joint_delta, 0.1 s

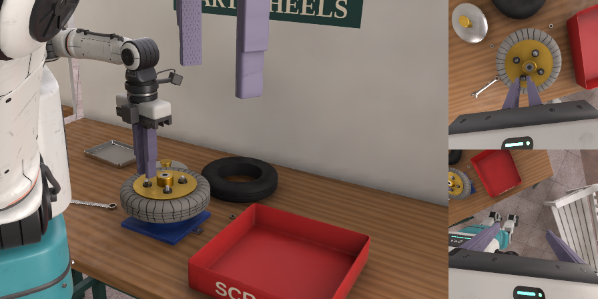R joints -1 138 46 93 148 -115 40, 280 -277 492, 0 0 -100, 0 -100 0, 128. L joints 97 62 -92 127 95 -91 85, 359 244 137, 0 0 -100, 36 -93 0, 18. Torso joints 363. Base. Camera 53 -747 620, 41 82 -39, 90 -44 1

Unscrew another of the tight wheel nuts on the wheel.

R500501500497500498499500 L498499505499501497210500 T499 B500500500
